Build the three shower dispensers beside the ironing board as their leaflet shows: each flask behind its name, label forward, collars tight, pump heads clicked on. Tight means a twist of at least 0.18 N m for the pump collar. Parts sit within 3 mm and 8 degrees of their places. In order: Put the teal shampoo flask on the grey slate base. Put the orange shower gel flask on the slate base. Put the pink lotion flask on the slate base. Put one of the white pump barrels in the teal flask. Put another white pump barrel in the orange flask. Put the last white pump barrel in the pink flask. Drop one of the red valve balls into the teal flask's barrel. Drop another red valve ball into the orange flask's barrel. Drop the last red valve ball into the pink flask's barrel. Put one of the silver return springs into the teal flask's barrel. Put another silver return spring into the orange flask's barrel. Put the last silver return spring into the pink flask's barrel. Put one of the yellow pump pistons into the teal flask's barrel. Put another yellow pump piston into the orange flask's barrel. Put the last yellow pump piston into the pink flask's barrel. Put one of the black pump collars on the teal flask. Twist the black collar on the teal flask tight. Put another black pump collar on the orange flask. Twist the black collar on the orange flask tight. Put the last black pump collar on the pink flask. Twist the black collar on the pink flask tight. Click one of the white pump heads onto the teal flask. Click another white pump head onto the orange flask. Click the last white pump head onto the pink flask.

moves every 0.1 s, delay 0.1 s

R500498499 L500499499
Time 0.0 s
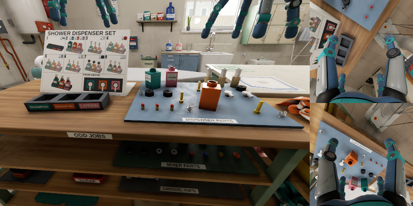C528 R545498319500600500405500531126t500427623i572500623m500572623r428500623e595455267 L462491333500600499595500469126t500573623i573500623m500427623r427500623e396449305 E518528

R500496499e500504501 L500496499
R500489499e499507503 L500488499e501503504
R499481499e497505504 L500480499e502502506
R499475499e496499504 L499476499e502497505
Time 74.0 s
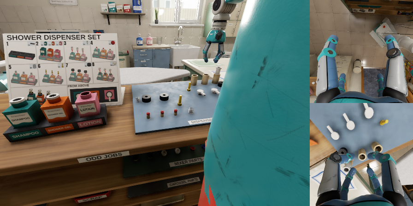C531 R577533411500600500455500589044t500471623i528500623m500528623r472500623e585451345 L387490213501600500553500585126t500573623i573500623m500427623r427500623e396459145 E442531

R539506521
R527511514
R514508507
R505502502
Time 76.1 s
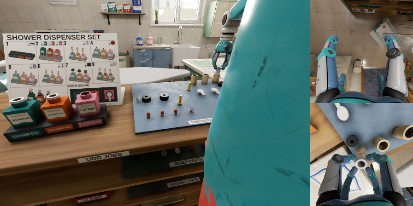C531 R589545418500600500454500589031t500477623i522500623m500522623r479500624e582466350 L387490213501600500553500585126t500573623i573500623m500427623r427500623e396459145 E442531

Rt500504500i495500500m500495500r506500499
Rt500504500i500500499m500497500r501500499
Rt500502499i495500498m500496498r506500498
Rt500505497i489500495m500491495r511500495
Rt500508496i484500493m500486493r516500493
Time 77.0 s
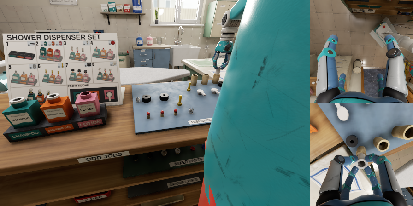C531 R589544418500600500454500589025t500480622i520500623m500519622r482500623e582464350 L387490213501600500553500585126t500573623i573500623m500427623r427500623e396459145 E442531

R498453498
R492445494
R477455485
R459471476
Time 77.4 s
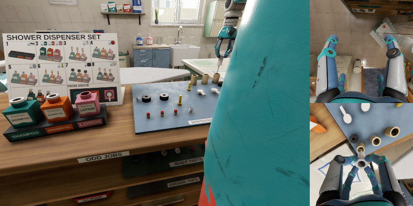C531 R586524416500600501454499589025t500480622i520500623m500519623r482500623e585450345 L387490213501600500553500585126t500573623i573500623m500427623r427500623e396459145 E442531

R448487470e509473483
R444497467
R442502466
R443502465
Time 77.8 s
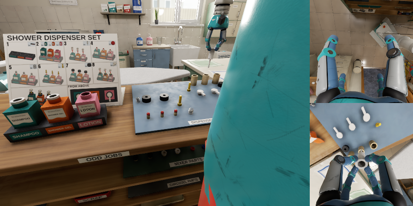C531 R563520403500600501454499589025t500480622i520500623m500519623r482500623e588441339 L387490213501600500553500585126t500573623i573500623m500427623r427500623e396459145 E442531

R442499465
R442498466
R442498466
R443498466
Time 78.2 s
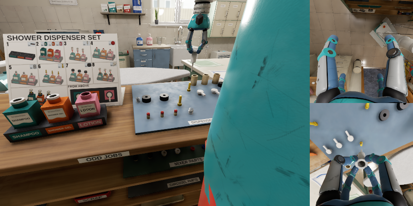C531 R538520388500600501454499589025t500480622i520500623m500519623r482500623e586443341 L387490213501600500553500585126t500573623i573500623m500427623r427500623e396459145 E442531

R443497466
R442497466
R442496466
R442496466
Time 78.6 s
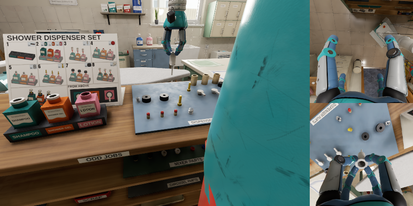C531 R512520373500600500454500589025t500480622i520500623m500519623r482500623e578454350 L387490213501600500553500585126t500573623i573500623m500427623r427500623e396459145 E442531

R443495466
R443495465e449530519
R442495466e443523514
R442495466e438520509
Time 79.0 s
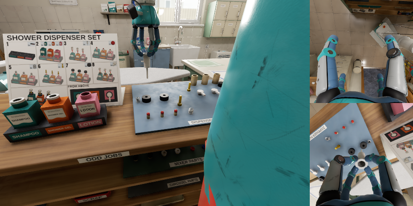C531 R487518358500600500454500589025t500480622i520500623m500519623r482500623e556467358 L387490213501600500553500585126t500573623i573500623m500427623r427500623e396460145 E442531

R442494465
R443494466
R446496467
R450497469
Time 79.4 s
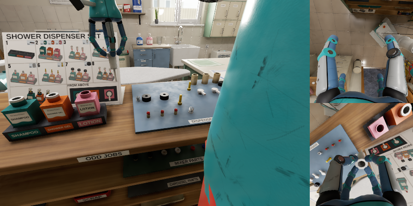C531 R462515344500600500454500589025t500480622i520500623m500519623r482500623e529473357 L387489213501600500553500585126t500573623i573500623m500427623r427500623e396459145 E442531

R461503476
R474508484
R488506492
R497501497
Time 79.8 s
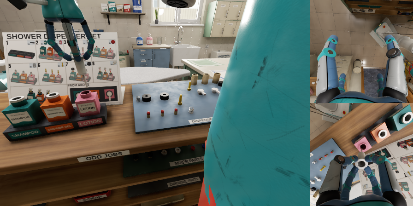C531 R447517335500600500454500589025t500480622i520500623m500519623r482500623e515475353 L387489213501600500553500585126t500573623i573500623m500427623r427500623e396459146 E442531

hold
hold
R502507500
R502515501
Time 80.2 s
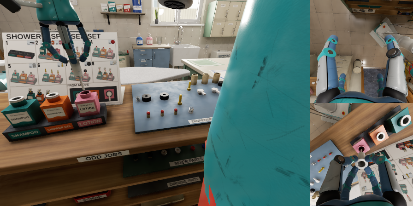C531 R446518334500600500454500589025t500480622i520500623m500519623r482500623e516476353 L387489213501600500553500585126t500573623i573500623m500427623r427500623e396459146 E442531

R501520501
R501522500
R501519499
R501515499
